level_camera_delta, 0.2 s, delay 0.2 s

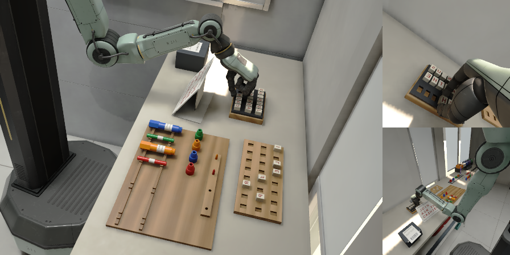R 252 754 1031, 4 100 -1, 96 -4 -26, 8, tips 19 37 148, 21 74 150, 8 54 76, -14 51 67. Base. Camera 805, 8 67 74, 99 -11 0

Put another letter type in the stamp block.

R508472481500500500503t500498500i499503500m500500502r500499502 B500500500
